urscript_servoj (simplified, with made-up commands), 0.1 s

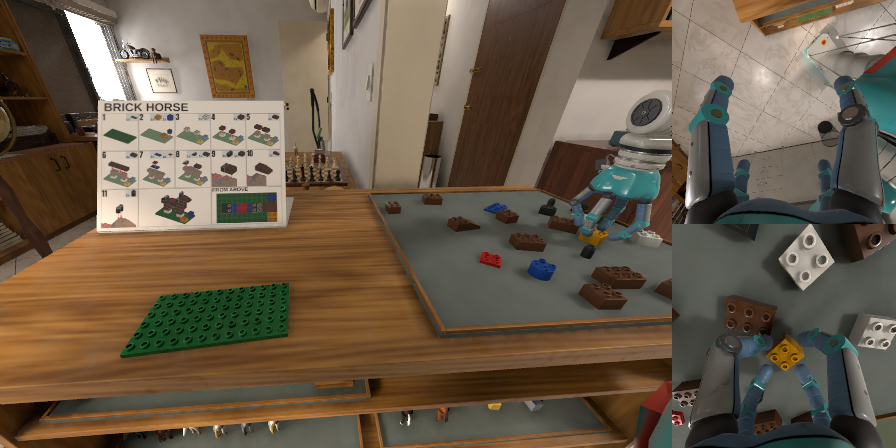R joints 70 110 -128 81 -47 40 -31, 195 -734 866, 4 -1 -100, -98 19 -4, 39, tips 0 -25 121, 28 0 123, 0 27 123, -28 0 123. L joints 127 89 -79 108 -47 114 -35, 304 329 1306, 0 -1 -100, 0 -100 1, 126, tips 0 73 123, 73 0 123, 0 -73 123, -73 0 123. Torso joints 477. Base. Head -35 28. Camera 150 -51 1099, 72 -51 -46, -58 -82 0
right: servoj([1.2207, 1.9195, -2.2300, 1.4119, -0.8277, 0.6943, -0.5454])
right: rq_move(176)
right: set_thumb([0.000, -0.025, 0.121])
right: set_index([0.028, 0.000, 0.123])
right: set_middle([0.000, 0.027, 0.123])
right: set_ring([-0.028, 0.000, 0.123])
left: servoj([2.2219, 1.5461, -1.3873, 1.8821, -0.8258, 1.9896, -0.6157])
left: rq_move(0)
left: set_thumb([0.000, 0.073, 0.123])
left: set_index([0.073, 0.000, 0.123])
left: set_middle([0.000, -0.073, 0.123])
left: set_ring([-0.073, 0.000, 0.123])
set_torso([0.477])
set_base([0.000, 0.000, 0.0000])
set_head([-0.6153, 0.4805])

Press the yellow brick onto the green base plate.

right: servoj([1.2291, 1.9274, -2.2193, 1.4150, -0.8623, 0.7321, -0.5179])
right: rq_move(163)
right: set_thumb([0.000, -0.032, 0.125])
right: set_middle([0.000, 0.028, 0.123])
left: servoj([2.2235, 1.5427, -1.3870, 1.8793, -0.8252, 1.9909, -0.6142])
set_base([0.000, 0.000, 0.0006])
set_head([-0.6139, 0.4808])
